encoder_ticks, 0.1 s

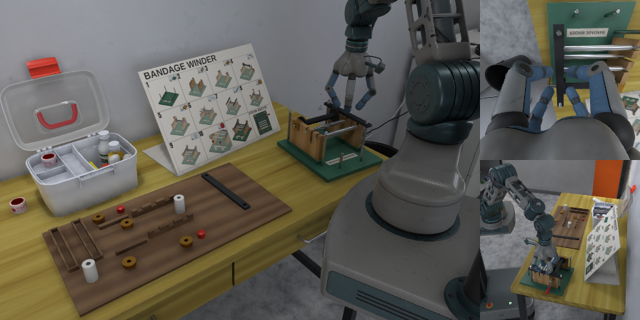R joints 89 -39 31 97 0 54 -65, 326 -482 145, -1 1 -100, 97 26 -1, 42, tips 0 -30 158, 30 0 157, 0 30 157, -30 0 157. Torso joints 582. Base. Camera 32 637 624, 44 -73 -52, -86 -52 0
3057,1608,2395,3147,2053,2659,1306,42,0,-30,158,30,0,157,0,30,157,-30,0,157,582,0,0,2048

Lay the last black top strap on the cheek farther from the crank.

3048,1603,2355,3153,2053,2695,1315,42,0,-31,158,30,0,157,0,31,157,-31,0,157,582,0,0,2048
